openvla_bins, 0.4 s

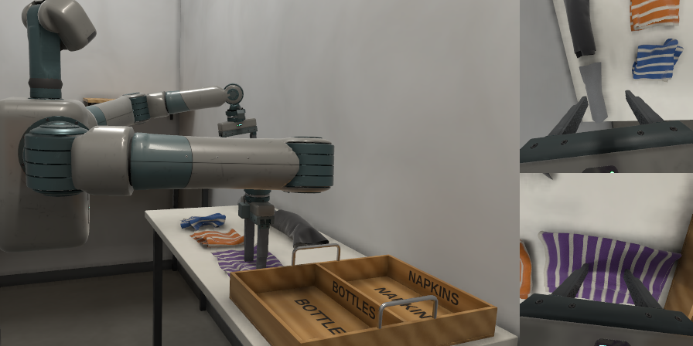R -13 232 1287, -4 99 16, 34 16 -93, 85. L -61 -23 1766, 12 97 22, -91 19 -36, 90. Base. Camera 445, 4 -99 -16

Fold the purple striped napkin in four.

128 128 128 130 128 127 163 128 128 128 128 128 128 180 128 128 128
